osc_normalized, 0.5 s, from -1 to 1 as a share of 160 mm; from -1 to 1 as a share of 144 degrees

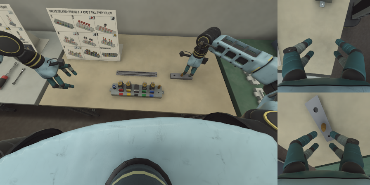R 439 -358 80, -7 -9 -99, 83 -56 0, 30, tips 19 -24 131, 19 23 131, -19 23 131, -19 -23 131. L 388 321 166, 0 -22 -98, -100 2 0, 58, tips 19 37 131, 19 -37 131, -19 -36 131, -19 37 131. Base. Camera 111 -5 573, 39 -4 -92, -9 -100 0

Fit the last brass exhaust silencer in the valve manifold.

[0.001, 0.002, -0.102, 0.000, 0.000, 0.000, 0.46, 0.000, 0.000, 0.000, 0.000, 0.000, 0.000, 0.000, 0.000, 0.000, 0.000, 0.000, 0.000, 0.000, 0.000, 0.000, 0.000, 0.000, 0.000, -0.04, 0.000, 0.000, 0.000, 0.000, 0.000, 0.000, 0.000, 0.000, 0.000, 0.000, 0.000, 0.000, 0.000, 0.000, 0.000]
